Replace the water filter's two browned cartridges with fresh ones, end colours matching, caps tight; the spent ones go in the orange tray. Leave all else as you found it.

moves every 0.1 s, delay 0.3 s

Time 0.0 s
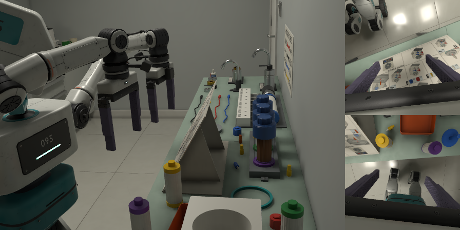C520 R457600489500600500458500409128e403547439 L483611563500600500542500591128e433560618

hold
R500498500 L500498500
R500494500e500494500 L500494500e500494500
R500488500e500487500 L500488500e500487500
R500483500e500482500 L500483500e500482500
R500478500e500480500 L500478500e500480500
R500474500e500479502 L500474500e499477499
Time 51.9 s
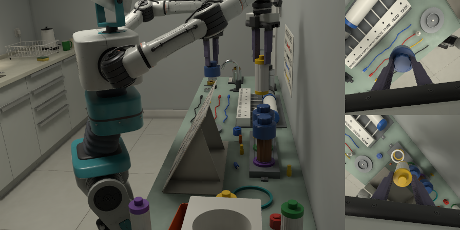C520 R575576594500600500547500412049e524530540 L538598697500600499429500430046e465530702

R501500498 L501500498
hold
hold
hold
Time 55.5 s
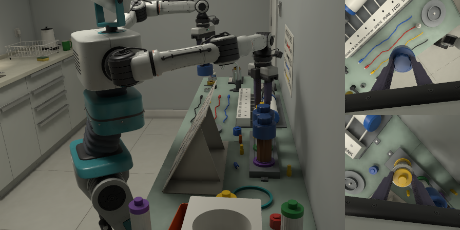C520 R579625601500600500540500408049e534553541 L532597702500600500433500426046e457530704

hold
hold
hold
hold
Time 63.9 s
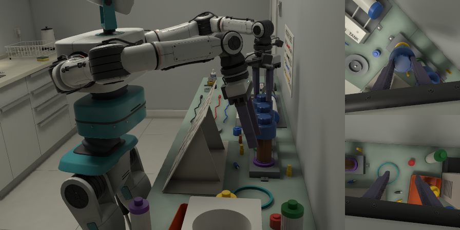C520 R545605481525597492470500405071e458542461 L579615601500600500559500419050e531546660

L500499499500476500500e500495498
L500500499500456500500
L500500500500447500500
L500500500500445500500e499497500
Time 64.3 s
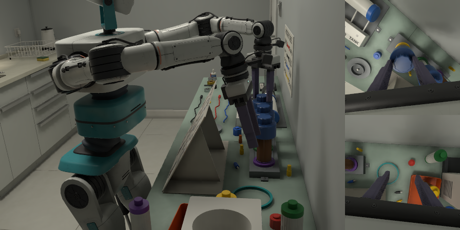C520 R545605481525597492470500405071e458542461 L579615602500600500561500421056e531547660

L500500500500445500500
L500500500500445500500e499494499
L500500500500445500500
L500500500500446500500
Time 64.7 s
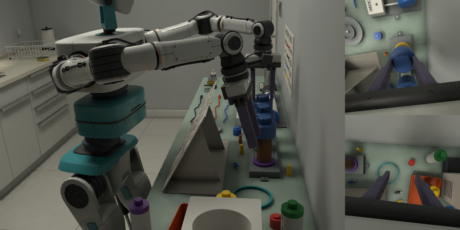C520 R545605481524597492470500405071e458542461 L579615602500600500599500489056e531545660

L500500500500446500500e499495499
L500500500500445500500
L500499500500445500500
L500500500500445500500e499496499
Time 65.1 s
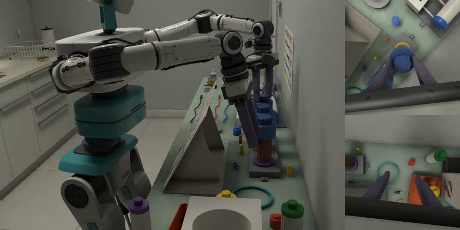C520 R545605481525597492470500405071e458542461 L579615602500600500575500566056e531543659

L500500500500445500500
L500500500499446500500e499494499
L500500501499446500500
L500500500500445500500
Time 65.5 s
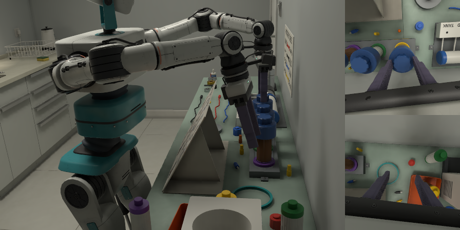C520 R545605481524597492470500405071e458542461 L579615602500600500500500600056e530541659

L500500500500445500500e499494497
L500500499500445500500
L500499500500445500500
L500500500500449500500e499494498
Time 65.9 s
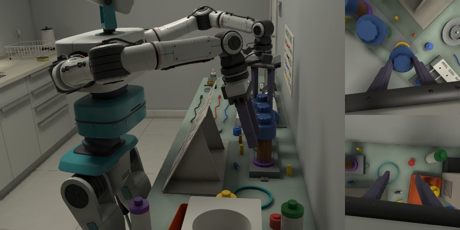C520 R545605481525597492470500405071e458542461 L579615602500600500426500567056e530539658

L500500500500469500500
L500500500500490500500
hold
L500500500500500500477
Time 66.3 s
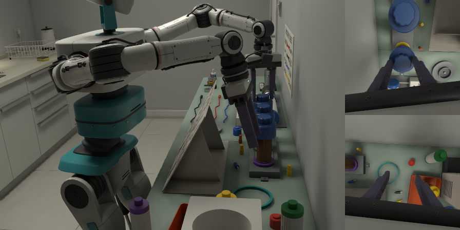C520 R545605481525597492470500405071e458542461 L579615602500600500400500503056e530537657

L500500500
hold
hold
hold
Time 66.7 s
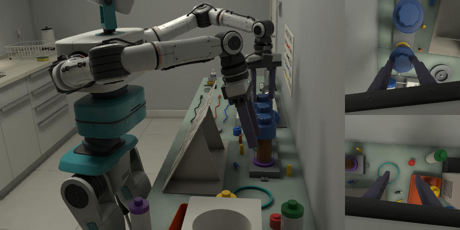C520 R545605481524597492470500405071e458542461 L579615602500600500400500493056e529536657

hold
L500500500500504500500
L500500500500523500500
L500500500500544500500e500504503
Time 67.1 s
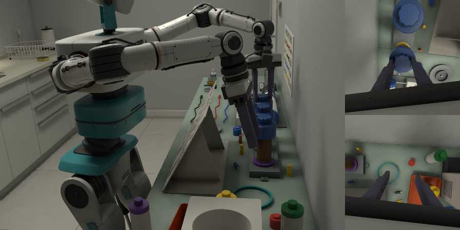C520 R545605481524597492470500405071e458542461 L579615602500600500400500493046e530536657

L500500500500553500500
L500500500500555500500
L500500500500555500500e500504502
L500500500500554500500
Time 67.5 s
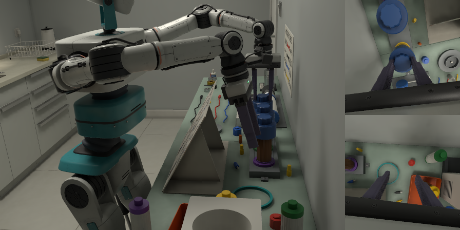C520 R545605481524597492470500405071e458542461 L579615602500600500407500538046e530537658

L500500500500554500500
L500500500500555500500e500503502
L500500500500555500500
L500500500500555500500
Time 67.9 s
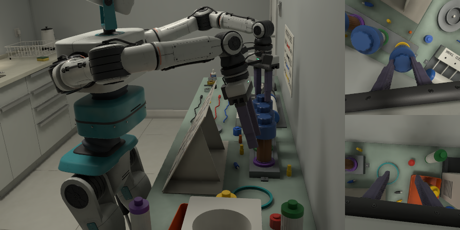C520 R545605481524597492469500405071e458542461 L579615602500600500456500590046e530540658

L500500501500555500500e501504501
L500500501500555500500
L500500501500555500500
L500500501500555500500e501502500
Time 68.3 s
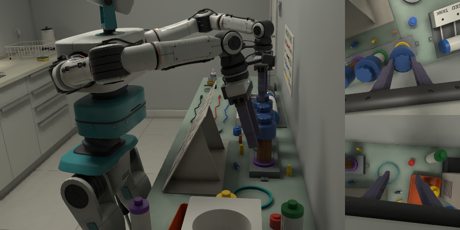C520 R545605481525597492469500405071e458542461 L579615601500600500547500588046e531542659

L500500501500554500500
L500501501500554500500
L500501501500555500500e500503501
L500501501500555500500
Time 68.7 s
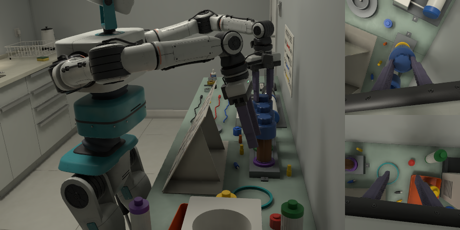C520 R545605481525597492470500405071e458542461 L579615601500600500597500524046e531544659

L500501501500555500500
L500501501500551500511e500502501
L500501501500531500500
L500500501500511500500
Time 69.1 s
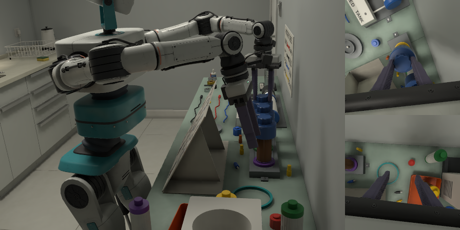C520 R545605481524597492470500405071e458542461 L579615601500600500588500453046e531545660

hold
hold
L500500499
hold
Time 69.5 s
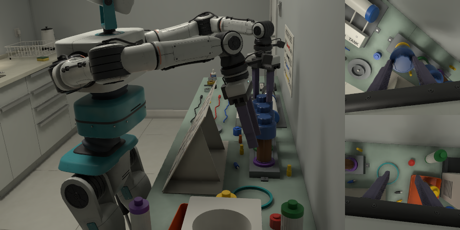C520 R545605481525597492470500405071e458542461 L579616602500600500555500417057e531546660

hold
hold
L500500500500476500500
L500500500500453500500
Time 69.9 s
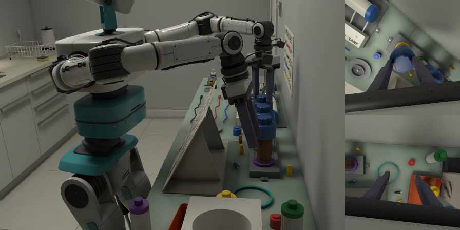C520 R545605481524597492470500405071e458542461 L579616602500600500555500417057e531546660

L500500500500446500500e499496500
L500500500500446500500
L500500500500446500500e500495498
L500500500500445500500
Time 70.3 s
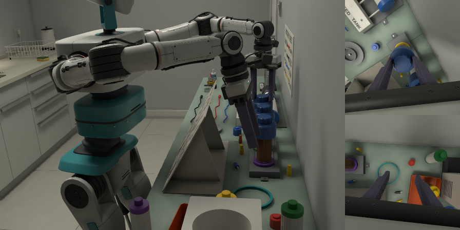C520 R545605481524597492470500405071e458542461 L579616602500600500586500449057e531546660

L500499499500445500500
L500500500500445500500e500495498
L500500500500445500500
L500500500500446500500
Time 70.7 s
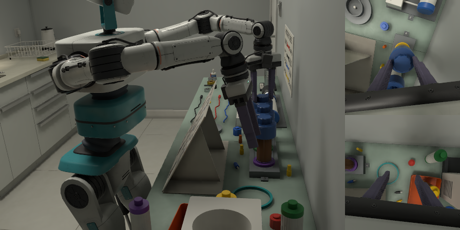C520 R545605481524597492470500405071e458542461 L579616602500600500595500530057e531544660

L500500500500446501500e499495498
L500500500499445500500
L500499500500445500500
L500500500500445500500e499494498
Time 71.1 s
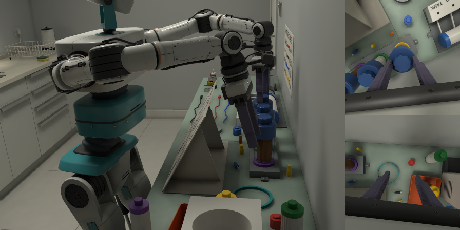C520 R545605481525597492470500405071e458541461 L579616602500600500542500591057e531543659

L500500500500445500500
L500500500500445500500
L500500500500445500500e499494497
L500500500499446500500
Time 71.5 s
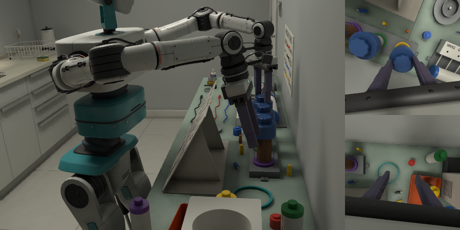C520 R545605481524597492470500405071e458542461 L579616602500600500460500592057e530540658

L500499500500446500500
L500500500500449500500e499494498
L500500500500468500500
hold
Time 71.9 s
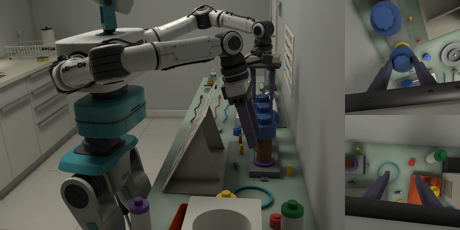C520 R545605481524597492469500405071e458542461 L579616602500600500405500532057e530538658

hold
L500500500500500500477
hold
hold
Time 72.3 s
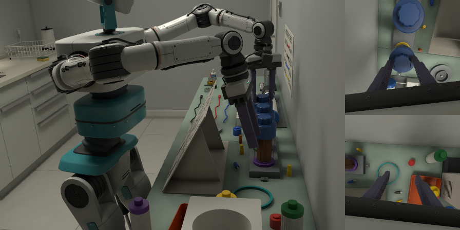C520 R545605481525597492470500405071e458541461 L579615602500600500400500493057e530537657

hold
hold
hold
L500500500500504500500
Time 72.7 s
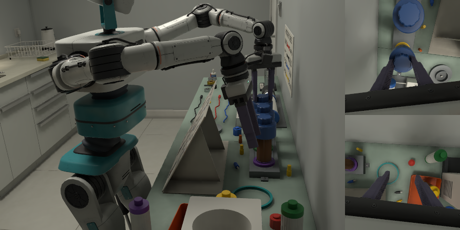C520 R545605481524597492470500405071e458542461 L579615602500600500400500493047e530537657

L500500500500523500500
L500500500500544500500
L500500500500553500500e500504502
L500500500500555500500
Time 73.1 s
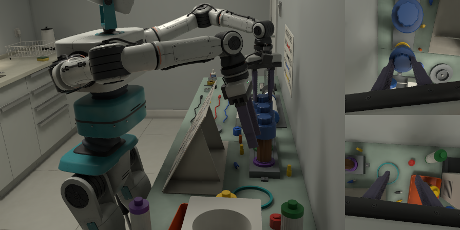C520 R545605481524597492470500405071e458542461 L579615602500600500400500501046e530537657

L500500500500555500500
L500500500500555500500e501504501
L500500500500555500500
L499500500500555500500
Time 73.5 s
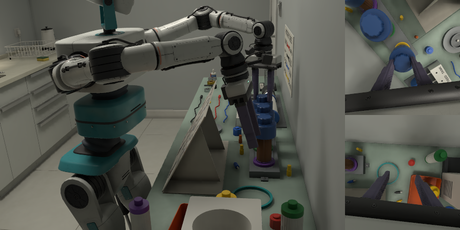C520 R545605481524597492469500405071e458542461 L579616602500600500431500572046e530539658

L499500500500554500500e500503502
L499500500500554500500
L499500501500555500500
L499500501500555500500e500503502
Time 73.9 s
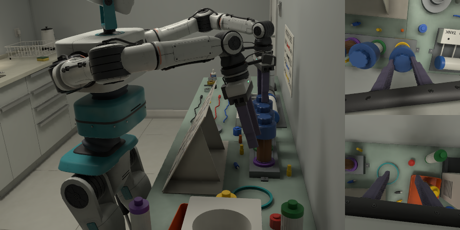C520 R545605481524597492470500405071e458542461 L579616601500600500507500600046e531542659

L499500501500555500500
L500500501500555500500
L500500501500555500500e500502501
L500500501500555500500
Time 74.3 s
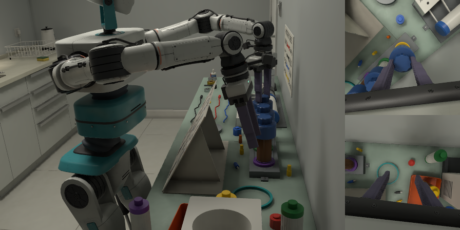C520 R545605481524597492470500405071e458542461 L579616601500600500572500569046e531543659

L500500501500554500500
L500500501500554500500e500502501
L500500501500553500500
L500500501500551500500
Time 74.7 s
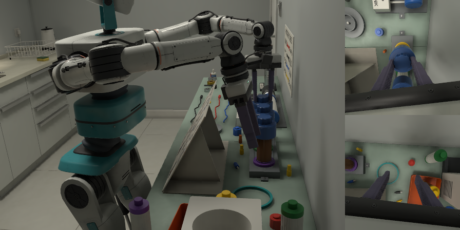C520 R545605481524597492470500405071e458542461 L579616601500600500598500482046e531545660

L500500501500550500500e500502501
L500500501500547500500
L501500501500530500500
L499500500500514500500
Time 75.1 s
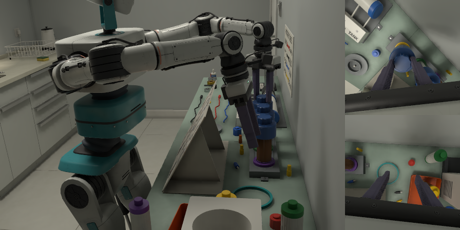C520 R545605481524597492470500405071e458542461 L579616601500600500557500418046e531547660

hold
L498500500500504500500
hold
L498500500500504500518
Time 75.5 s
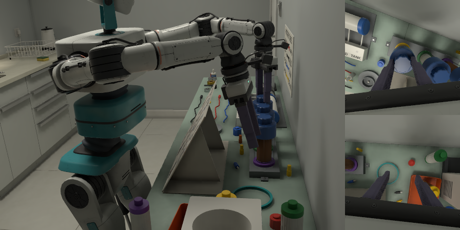C520 R545605481524597492470500405071e458542461 L579616602500600500527500404046e531547660

hold
hold
hold
L500498499
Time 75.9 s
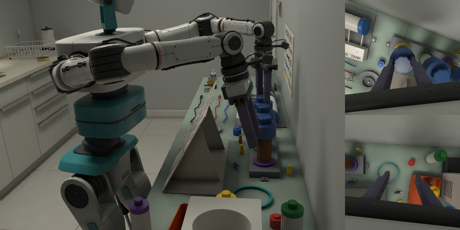C520 R545605481524597492470500405071e458542461 L579616602500600500527500404046e531547660

L500487499
L499476497500501500504
L497475485500505500500
L495481471500511500500e504489479
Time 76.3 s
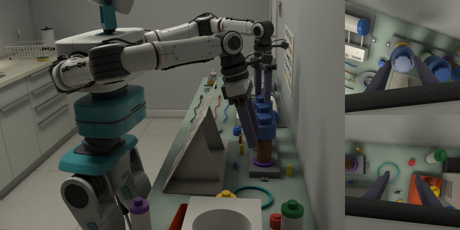C520 R545605481524597492470500405071e458542461 L579615602500600500524500403064e531547660

L493490460500516500500e506491471
L491497453500518500500e507496465
L491500451500518500500e506498462
L491500451500518500500
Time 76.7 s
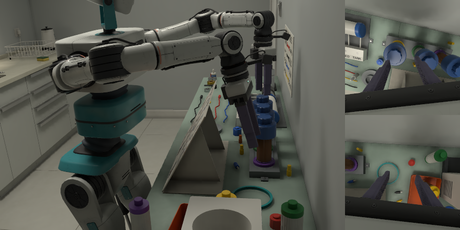C520 R545605482524597492469500405071e458542461 L577606595500600500515500401068e532543655

L491500451500519500500
L491500451500519500500
L491500451500518500500
L491500453499518499500e495501456
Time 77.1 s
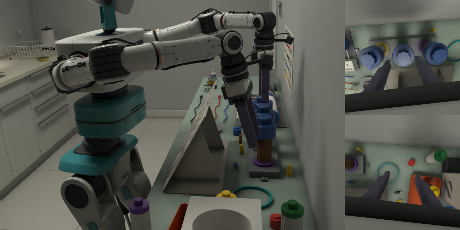C520 R545605481524597492469499405071e458542461 L572605571500600500484500401068e534542638

L493499461499515499500e492498464
L495499473500510499500e493500473
L497500486500505500500
hold
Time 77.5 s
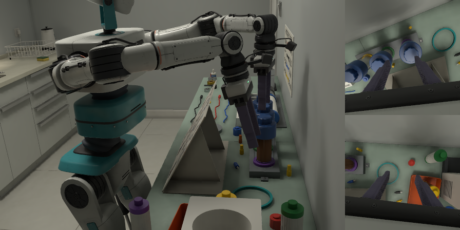C520 R545605481524597492469500405071e458542461 L568605550500600500457500410068e532543618

hold
hold
hold
hold
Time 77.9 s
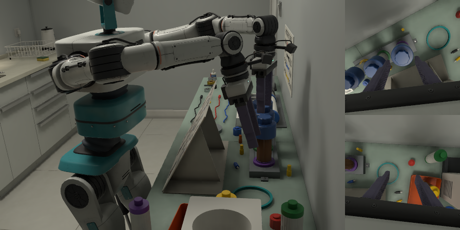C520 R545605481524597492470500405071e458542461 L567605545500600501451501413068e530543610

L501509500
L501518500499499500500
L500522500
L500520500
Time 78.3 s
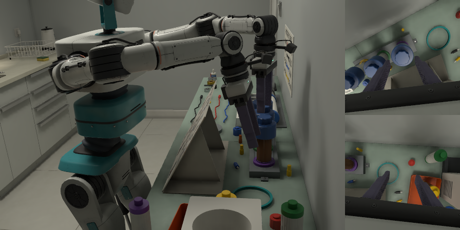C520 R545605481524597492470500405071e458542461 L567605545500600500451500413068e530543610

L500515500
L500509500
L500504500
hold
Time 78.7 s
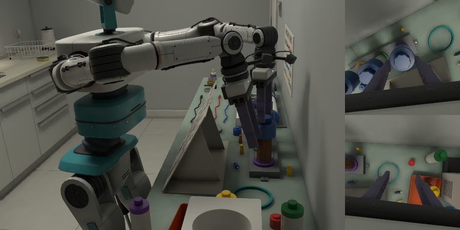C520 R545605481524597492470500405071e458542461 L567614545500600500452500412068e532548612

L500500500500500500466
hold
hold
hold
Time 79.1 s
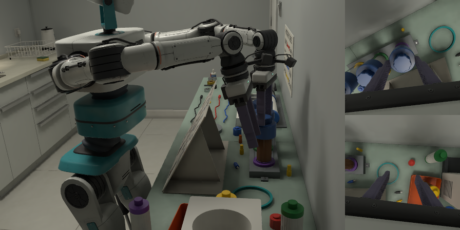C520 R545605481525597492469500405071e458542461 L567616545500600500452500412068e532549612

hold
L500500500
hold
hold
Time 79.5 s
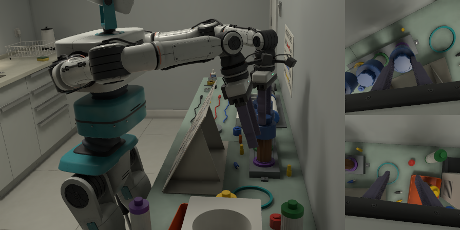C520 R545605481524597492470500405071e458542461 L567616545500600500452500412047e532549612

L500500500500477500500e499496500
L500500500500453500500
L500500500500445500500
L500500500500445500500e499495500
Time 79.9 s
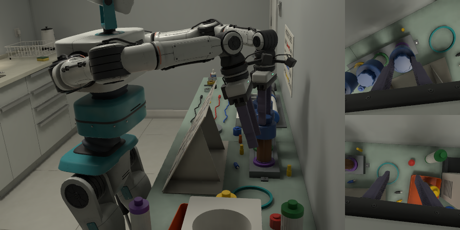C520 R545605481524597492470500405071e458542461 L567616545500600500456500410046e532549612

L500500500500445500500
L500500500500445500500
L500500500500445500500
L500500500500445500500e499496499
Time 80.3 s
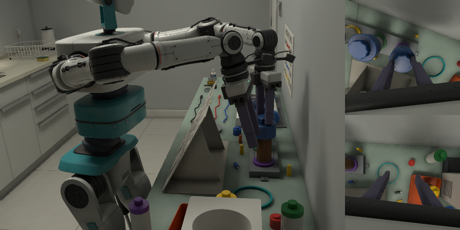C520 R545605481525597492470500405071e458542461 L567616545500600500536500407046e532547612

L500500500500445500500
L500500500500445500500
L500500500500445500500e498495500
L500500500500445500500
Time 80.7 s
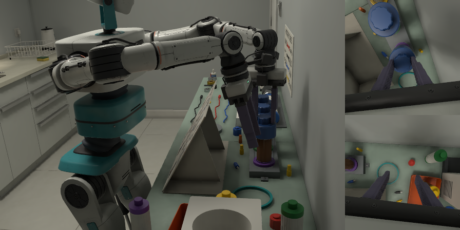C520 R545605481525597492470500405071e458542461 L567616545500600500593500464046e531546612

L500500500500445500500
L500500500500446500500e498495500
L500500500500446500500
L500500500500445500500
